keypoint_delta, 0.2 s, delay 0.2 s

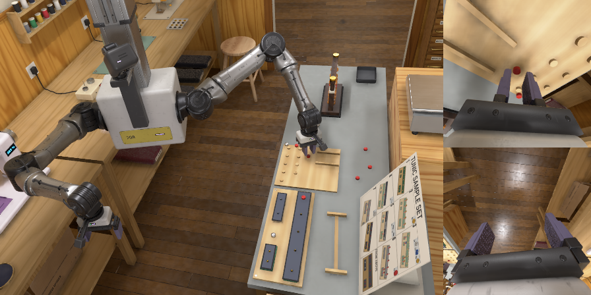R -504 1007 767, 0 100 0, -100 0 -1, 94. L 227 1195 1269, 0 100 0, -97 0 -24, 24. Base. Camera 1243, -8 66 74, 99 12 0

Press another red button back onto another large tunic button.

R500500500 L501507500500499500500499501
